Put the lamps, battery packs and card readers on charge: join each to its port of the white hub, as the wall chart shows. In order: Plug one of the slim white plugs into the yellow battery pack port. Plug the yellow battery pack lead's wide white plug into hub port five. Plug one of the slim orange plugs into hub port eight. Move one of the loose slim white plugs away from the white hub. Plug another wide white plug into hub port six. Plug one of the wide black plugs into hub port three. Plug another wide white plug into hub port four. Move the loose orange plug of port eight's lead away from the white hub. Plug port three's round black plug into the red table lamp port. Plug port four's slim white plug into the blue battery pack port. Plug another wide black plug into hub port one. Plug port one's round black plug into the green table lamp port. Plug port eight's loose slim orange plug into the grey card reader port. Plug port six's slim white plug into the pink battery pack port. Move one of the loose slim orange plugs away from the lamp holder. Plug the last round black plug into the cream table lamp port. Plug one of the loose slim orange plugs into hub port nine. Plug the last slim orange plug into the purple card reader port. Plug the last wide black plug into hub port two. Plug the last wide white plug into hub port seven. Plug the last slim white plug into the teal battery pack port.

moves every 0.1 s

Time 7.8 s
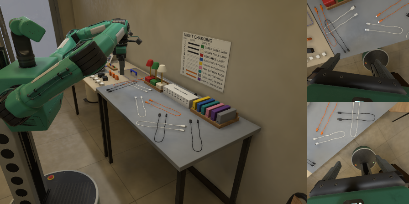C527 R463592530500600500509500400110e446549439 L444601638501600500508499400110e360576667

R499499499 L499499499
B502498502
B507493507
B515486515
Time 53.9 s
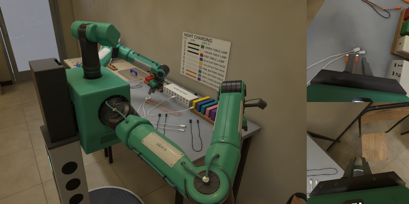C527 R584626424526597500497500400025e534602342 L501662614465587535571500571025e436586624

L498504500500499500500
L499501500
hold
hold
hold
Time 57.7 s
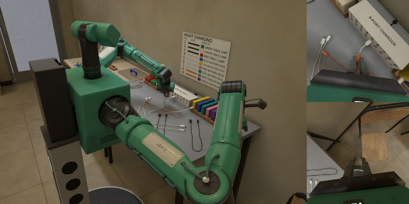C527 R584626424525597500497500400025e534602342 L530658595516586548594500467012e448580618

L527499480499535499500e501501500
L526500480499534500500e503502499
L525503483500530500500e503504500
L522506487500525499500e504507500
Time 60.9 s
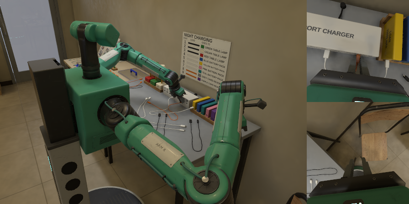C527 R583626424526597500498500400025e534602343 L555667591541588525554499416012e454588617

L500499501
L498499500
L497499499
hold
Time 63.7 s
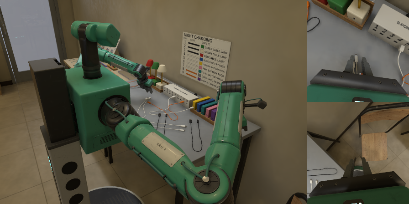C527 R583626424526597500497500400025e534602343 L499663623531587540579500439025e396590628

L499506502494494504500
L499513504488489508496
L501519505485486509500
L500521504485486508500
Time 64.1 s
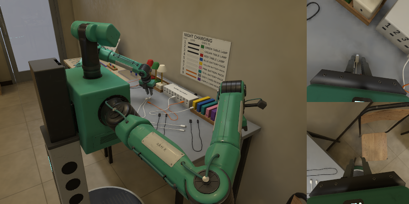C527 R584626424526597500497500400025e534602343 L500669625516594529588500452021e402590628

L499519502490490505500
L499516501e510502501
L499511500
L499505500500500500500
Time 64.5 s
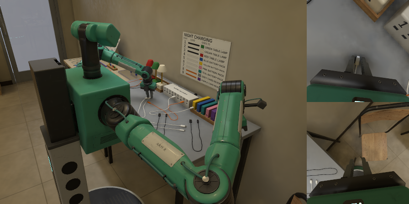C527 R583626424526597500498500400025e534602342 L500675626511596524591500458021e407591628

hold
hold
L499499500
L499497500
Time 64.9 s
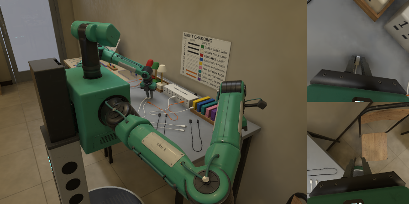C527 R584626424526597500497500400025e534602342 L500675626511597523591500458021e407591628

R499499500 L500498502
L501500503
L501502502
L500502501
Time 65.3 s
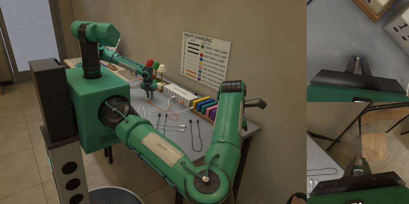C527 R584626424526597500497500400025e534602343 L500676627511597523591500458021e407591628

L499501500
hold
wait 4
L500499499
hold
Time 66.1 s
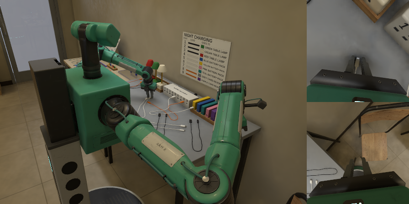C527 R583626424526597500497500400025e534602343 L500676626511597523591500458021e407591628

hold
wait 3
L499500500500500500479
hold
hold
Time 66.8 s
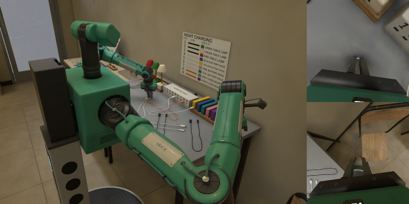C527 R584626424526597500497500400025e534602343 L500676626511597523591500458012e408591628

hold
L499496499
L498489499
L496479500500499500500
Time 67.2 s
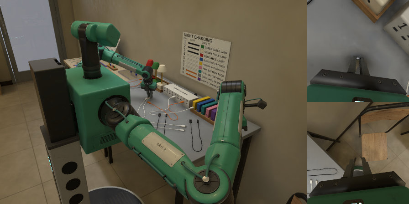C527 R584626424526597500497500400025e534602343 L500674626511597523591500458012e407591628

L494469501500498500500
L489464501500494500500e487487497
L481463500500490500500
L470470497500484500500
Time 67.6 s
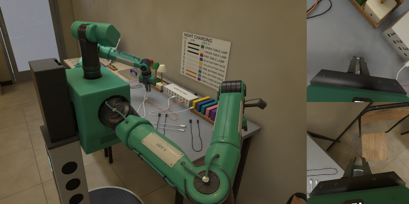C527 R584626424525597500497500400025e534602343 L496661627509597524594500465012e400587627

L460480493500478500500
L452489489500473500500
L449494485500470501500e467507494
L449500482500469501500e470508493
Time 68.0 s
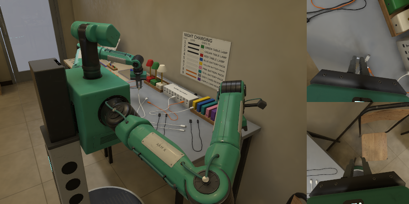C527 R583626424526597500497500400025e534602343 L477655623501597526600499501012e386589626

L451506479500468501500
L454513475500468501500
L458519472500469500500
L463523472500472500500
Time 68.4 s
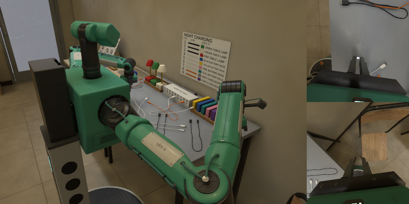C527 R583626424526597500497500400025e534602343 L458660614489597523590499544012e374595623

L469524475500476501500
L477524480500482501500
L486524488500489500500
L492522494500495500500
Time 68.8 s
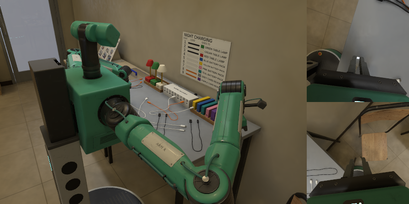C527 R583626424526597500497500400025e534602343 L448670606483597520575500566012e370599622

L496518497
L499512499
L500506500
L500502500
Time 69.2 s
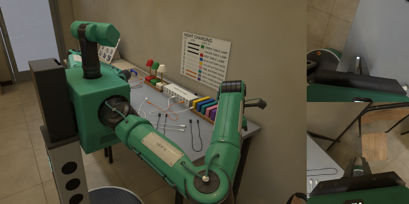C527 R584626424526597500497500400025e534602343 L448676606482596519574500567012e371600622

hold
hold
hold
L499499500500500499510
L499499500500500499507
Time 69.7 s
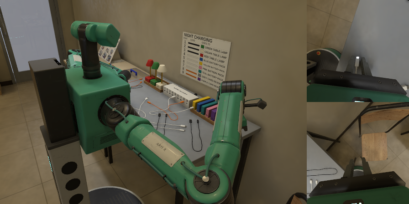C527 R584626424526597500497500400025e534602343 L448676606483597519574500567022e371600622

hold
hold
L500497499
L500494499
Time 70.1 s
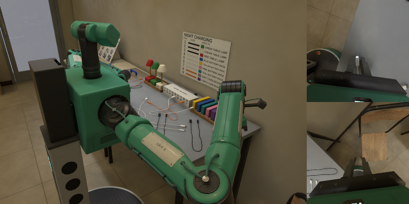C527 R583626424526597500497500400025e534602343 L448675606483597519574500567019e371600622

L501487497
L503478496
L507471496500502501500
L512468497501505501500
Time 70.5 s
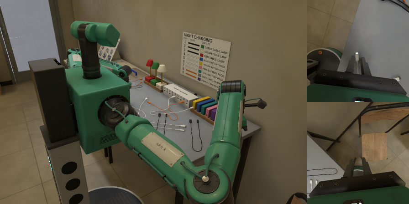C527 R583626424526597500497500400025e534602343 L450666604483597520575500566019e371599622

L519471500502510502503
L526478506503517503500
L533486513505524503500
L539493518506529503500
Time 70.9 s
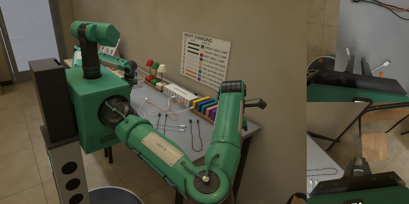C527 R584626424526597500497500400025e534602343 L462658607486595530590500543022e382593625

L542498520507533503503
L543500521508534502500
L543500521508534501500
L543501520508533499500e520493502
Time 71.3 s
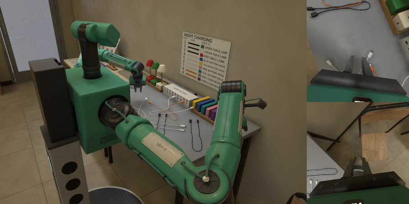C527 R584626424526597500498500400025e534602343 L481658615501590543600501496025e395590627

L538504517507529499503e515496502
L531507514506523498500e512501501
L520510509504516498500
L511510505502509499500
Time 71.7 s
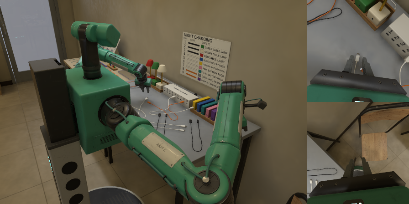C527 R584626424526597500497500400025e534602343 L493661620516587547594501467028e400590628

L504508502500504499500
hold
L499502500
hold
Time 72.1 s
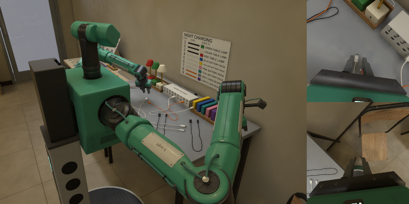C527 R583626424526597500497500400025e534602343 L494663620517587547594500465028e400591628

hold
hold
L498506499501502500500
L497513498501503500500
L497521498501503500500
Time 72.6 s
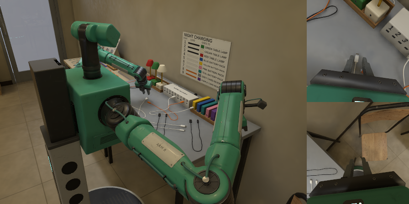C527 R584626424526597500497500400025e534602343 L493666620518586547593500463028e400592628

L498524498500503500500
L498523498e507505501
L499516499e506503501
L500508500
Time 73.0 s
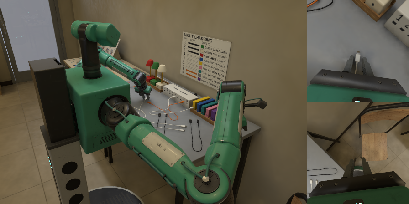C527 R584626424526597500498500400025e534602343 L493675620519586546592501461028e402594629

L499504500
hold
hold
L498500500500500500495
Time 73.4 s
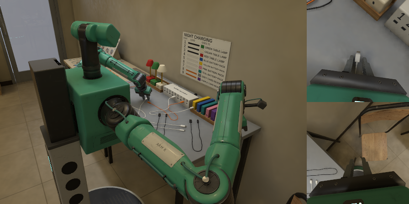C527 R584626424526597500497500400025e534602343 L493676620520586546592500461028e402595629

L498500500500500500472
hold
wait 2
L499499500
L499496500
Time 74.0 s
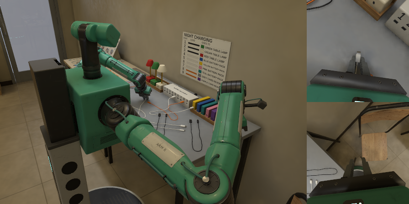C527 R584626424526597500497500400025e534602343 L493676620519586546592500461015e402595629

L499491499
L499482496
L500474494
L506468491500503500500
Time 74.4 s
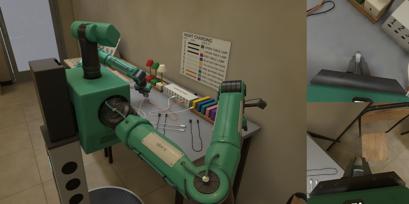C527 R583626424526597500497500400025e534602343 L493668618520586546592500460015e400593628

L513468488500506500500e508485499
L526475485500511500500e519483500
L537483481500515500500
L546491478500518500500
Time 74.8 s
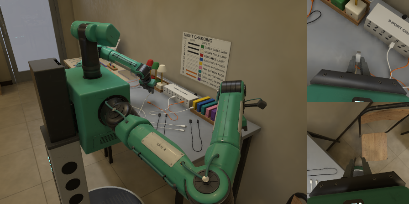C527 R584626424526597500497500400025e534602343 L505659611527586542584501445015e407587628

L550496477500520499500
L552499477500521499500e541493497
L551500477499520499500
L547502480499518499500
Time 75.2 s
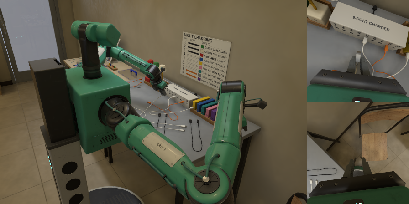C527 R584626424526597500497500400025e534602343 L527658600538587532564500424015e425585626

L540507486500515499500
L530512493500510500500
L521514498500506500500
L512513501e512505498
